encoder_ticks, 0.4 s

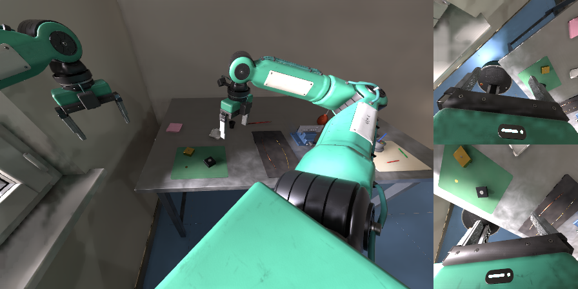R joints 151 86 -131 128 106 -103 43, 384 -419 183, 0 0 -100, 0 -100 0, 110. L joints 110 5 -90 72 108 -98 68, 604 -72 252, 0 0 -100, 0 -100 0, 110. Torso joints 560. Camera 114 -61 507, 53 -51 -68, -70 -71 0
3765,3021,562,3507,3251,874,2536,110,3296,2102,1029,2864,3277,934,2825,110,560

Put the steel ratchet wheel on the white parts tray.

3741,2998,555,3511,3247,911,2532,58,3296,2102,1029,2863,3277,934,2824,110,560
